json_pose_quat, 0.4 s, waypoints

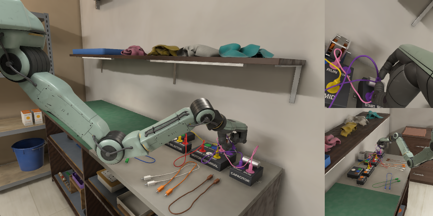R 690 -458 127, 33 -6 -94, 91 -25 33, 0, tips 22 44 128, 24 70 131, 8 54 75, -13 52 67. Base. Camera -25 -810 468, 65 72 -25, 75 -66 3
{"arm": {"position": [0.690, -0.458, 0.127], "rotation": [0.127, 0.782, 0.600, 0.113], "gripper": 0.000, "thumb": [0.022, 0.044, 0.128], "index": [0.024, 0.070, 0.131], "middle": [0.008, 0.054, 0.075], "ring": [-0.013, 0.052, 0.067]}, "base": [0.000, 0.000, 0.000]}

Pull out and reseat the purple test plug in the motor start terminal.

{"arm": {"position": [0.732, -0.434, 0.132], "rotation": [-0.010, 0.890, 0.415, 0.187], "thumb": [0.024, 0.056, 0.121], "index": [0.026, 0.057, 0.123], "middle": [0.008, 0.054, 0.076]}, "base": [0.000, 0.000, 0.001]}
